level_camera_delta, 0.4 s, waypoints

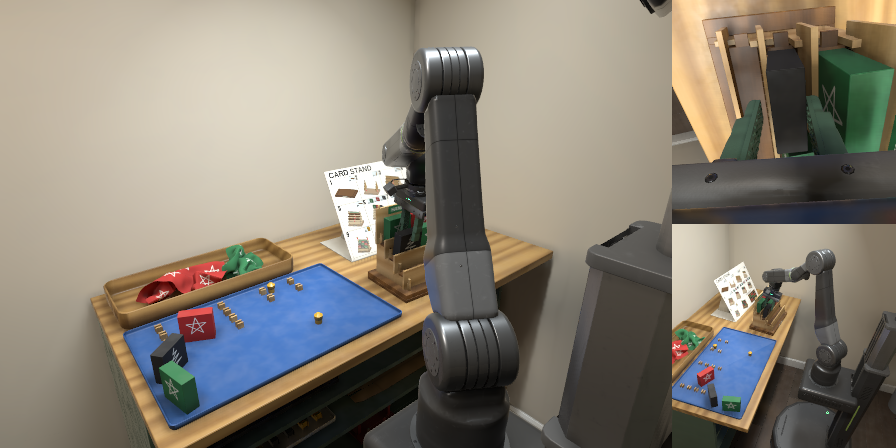R 190 457 1090, -9 99 13, -54 -16 83, 36. Base. Camera 618, -1 36 93, 100 2 0

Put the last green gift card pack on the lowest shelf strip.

R492476490500502500495 B500500500
